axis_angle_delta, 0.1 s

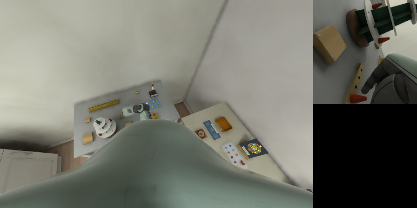R 513 250 842, 51 20 -84, -28 96 6, 13, tips 19 33 148, 21 79 150, 8 52 90, -13 49 80. Base. Camera 96 0 1718, 49 0 -87, -1 -100 0

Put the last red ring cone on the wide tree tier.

position: 0.0 0.0 0.0; gripper: 1.0; thumb: 0.0 0.3 0.0; index: 0.0 -0.3 0.0; middle: 0.0 0.0 -0.1; ring: 0.0 0.0 0.0
base: 0.0 0.0 0.0
